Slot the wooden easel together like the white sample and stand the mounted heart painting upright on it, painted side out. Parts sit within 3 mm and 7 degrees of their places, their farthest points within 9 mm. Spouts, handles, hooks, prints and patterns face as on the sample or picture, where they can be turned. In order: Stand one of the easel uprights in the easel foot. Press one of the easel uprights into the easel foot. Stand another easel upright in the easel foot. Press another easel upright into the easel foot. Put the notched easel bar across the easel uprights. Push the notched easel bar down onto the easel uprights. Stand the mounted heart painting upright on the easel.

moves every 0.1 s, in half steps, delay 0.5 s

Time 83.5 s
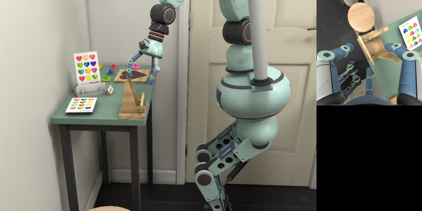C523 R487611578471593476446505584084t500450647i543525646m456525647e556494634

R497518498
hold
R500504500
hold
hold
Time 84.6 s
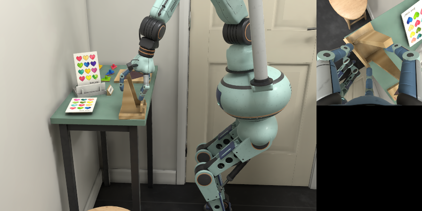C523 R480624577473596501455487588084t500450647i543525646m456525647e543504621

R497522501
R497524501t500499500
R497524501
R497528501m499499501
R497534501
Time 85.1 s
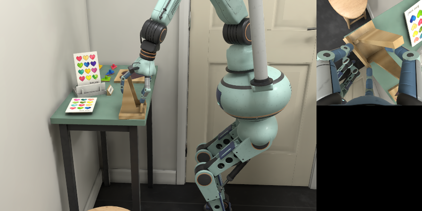C523 R481627577473596502455486588085t500450647i543525646m456526646e542505620

R498534503t500498501m499498502
R498534503m498497503
Rt500497502m497496504
hold
Rm494496504
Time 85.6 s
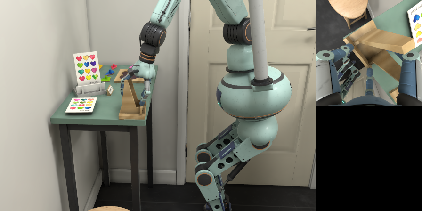C523 R480629577473596501455487588084t500451646i543525646m457527645e541507619

R494530501m493496504
R493514503m492495504
R492496502m491495504
R492470497501502506500m490495503
R494442494501504503500t500501500m491496501
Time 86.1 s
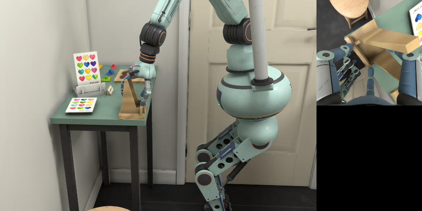C523 R481629577474597501455487588083t500450646i543525646m461528645e541507619

R495416490503506499500t500501499m500500498
R498400482505506496500m504502497
R505396474505504492500t500501499m504503498
R511398469503502488500m502502499
R516400460502498487500
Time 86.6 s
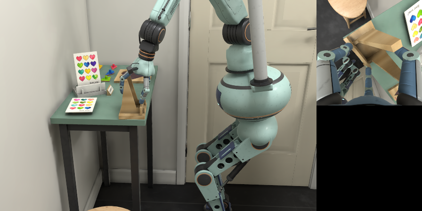C523 R480625577473596503456485589087t500448647i543525646m453523649e542506619

R517410452503492485500
R503448437503482488500
R482490433504474491500
R459528468503468492500
R444550516499464494500
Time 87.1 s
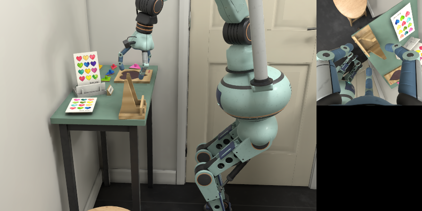C523 R481598571480598507458485590085t500450646i543525646m456525647e549500622

R437546557494468494500
R434536576493474493500
R426532576490480493500
R420532567490484493500
R412536557492486495500
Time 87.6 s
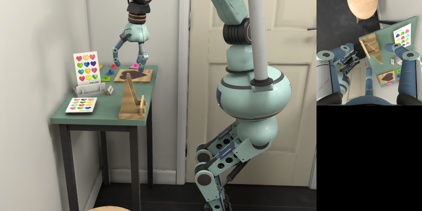C523 R477592559488599506438488578085t500450646i543525646m456525647e545505615

R409542551492486497500
R412550547492488497500
R417552546492488497500
R422558547491488499500
R426564547491490499500
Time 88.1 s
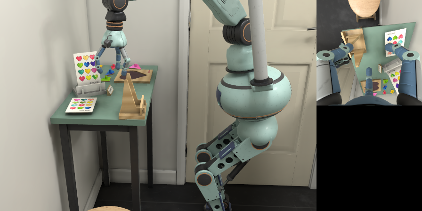C523 R457602577495600496423498564085t500450646i543525646m456525647e534511621

R436568547493492500500
R445570543492492502500
R462558533494494501500
R478544519497496501500
R490528508
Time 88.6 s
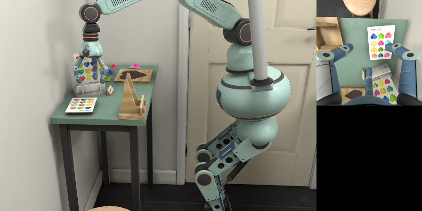C523 R435616590499599488416506554085t500450646i543525646m456525647e516530625

R497516505
R499506502
R500504500
hold
hold
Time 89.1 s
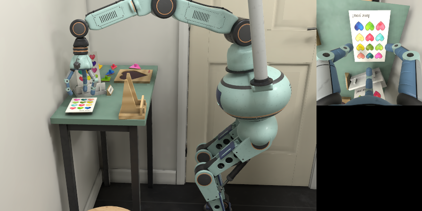C523 R424632598501598483413509548085t500450646i543525646m456525647e506549629

R500500500
hold
Rt500488500i510506500m510495500
Rt500494502i508505501m510495502
Rt500496502i508504501m514492500
Rt500497502i505503501m517490496
Rt500494501i505503501m517490495
Rt500493501i505503501m516491494
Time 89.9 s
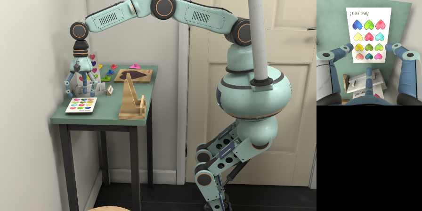C523 R424633599500598483413509548085t500450646i543525646m456525647e506550629

Rt500493500i505503500m515491492
Rt500493500i506503500m515491491
Rt500493500i506503500m514492491
Rt500493500i506503500m513492490
Rt500493499i506503499m513493488
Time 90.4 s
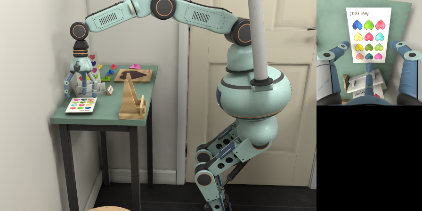C523 R424633599500598483413509548085t500439649i555532648m477513645e506550629

Rt500492499i506503499m512493488
Rt500492498i506503499m511494487
R500504500t500493498m508496490
R501518498t500493497m507496489
R501530498t500495498m506496489
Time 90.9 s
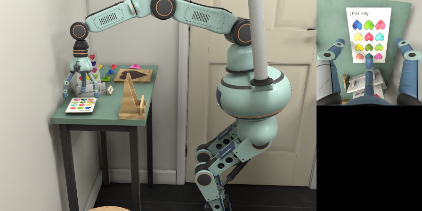C523 R424633599500598483413509548082t500428649i564537648m499501632e506550629

R501532498m505497489
R500528500500498500500m503498491
R500520500m501499493
R500516500m500500494
R500510500m500500495
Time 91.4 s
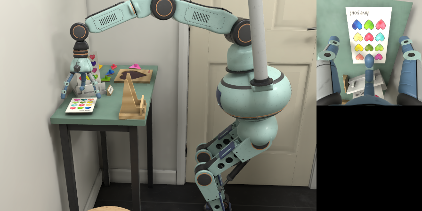C523 R424635599500599483413509548105t500416646i571541647m514492615e505551629

R500506500m500500495
Rt500501501m500500496
Rt500502501
hold
Rt500502500
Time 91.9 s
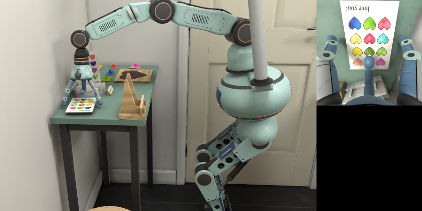C523 R424642598501598483413509548111t500413645i572541647m518489601e504554629

Rt500502499i501501498
Rt500506502i494497502
Rt500512504i489494504
Rt500513504i487493504
hold
Rt500505501i494496501
Rt500504500i494497500
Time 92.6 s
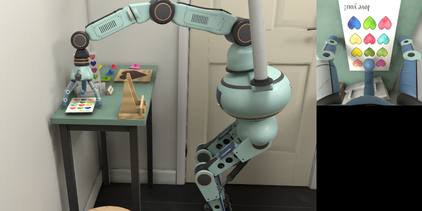C523 R424643598500598483413509548109t500416646i571541647m518489596e504554629

Ri494496500
Rt500502500i493495501
Ri491492501
Ri489489501
Ri491490501
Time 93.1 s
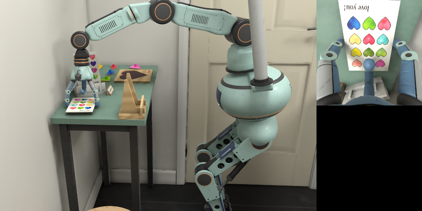C523 R424642598500598483413509548090t500430650i559534650m518489596e504554629

Rt500506501i494491501
R500496500
R501476498501498503500
R504452493504496505500
R512430486512490508500
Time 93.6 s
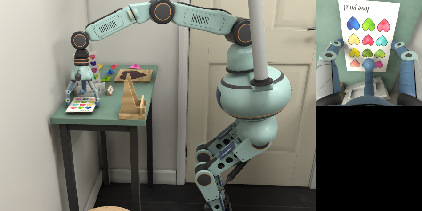C523 R424643598500599483413509548087t500428649i553532650m518489596e504554629

R520418480518484512500
R525418476522480517500
R529424478521478519500
R531428478521476519500
R536432478518476519500
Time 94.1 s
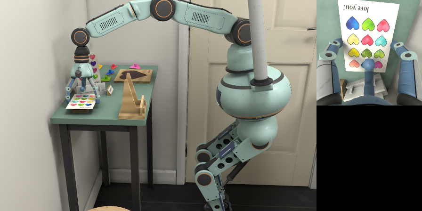C523 R424637598499599484412507547087t500428649i552532650m518489596e506550628

R539432480517474521500
R543434485516474520500
R546436487516474520500
R548438488516474520500
R549444491516474520500
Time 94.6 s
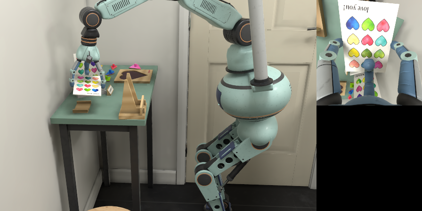C523 R430617593485599501405485528087t500428649i553532650m518489596e517529623

R547450495515474521500
R543456497513474520500
R540462497513474520500
R538468494513474520500
R534474491513474520500
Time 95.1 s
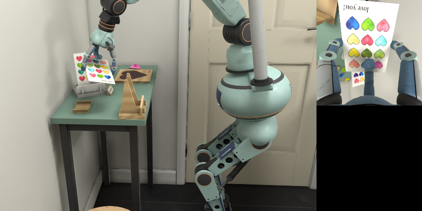C523 R441599589464593509407464501087t500428649i553531650m518489596e535510624

R534480489513472520500
R534486484511472519500
R538494482512472518500
R540504479513470516500
R540516479515470514500
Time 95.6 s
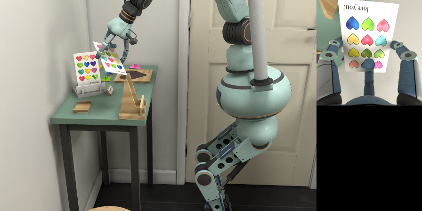C523 R452587587444582509419448473087t500428649i553531650m518489596e551498629

R542526480517472514500
R543536482522476514500
R539544487526480515500
R531548489528484516500
R524550492528486519500
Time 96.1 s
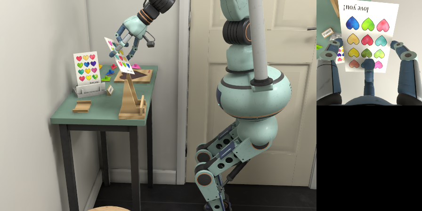C523 R462583583429570500441440446087t500428649i553531650m518489596e560493634

R518548495526490522500
R513544494524494523500
R507538493517496518500
R501532496510498514500
R498524499506498509500
